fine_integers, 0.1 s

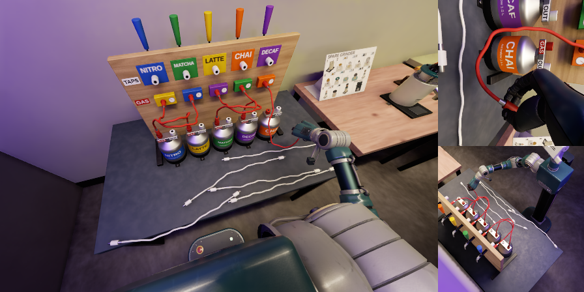R 438 -544 143, 31 -61 -73, 84 54 -9, 11, tips 15 35 123, 22 62 125, 6 61 124, -10 42 56, -22 42 51. Base. Head -16 56. Camera 119 -25 719, 54 -15 -83, -28 -96 0
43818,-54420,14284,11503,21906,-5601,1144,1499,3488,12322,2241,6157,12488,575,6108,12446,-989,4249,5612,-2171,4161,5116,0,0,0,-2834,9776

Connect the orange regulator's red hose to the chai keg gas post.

45004,-53726,15128,9156,22302,-7370,50,1808,6796,10718,2042,4318,11764,540,4326,11558,-1000,4270,5583,-2100,4076,5173,13,-3,3,-2828,9774
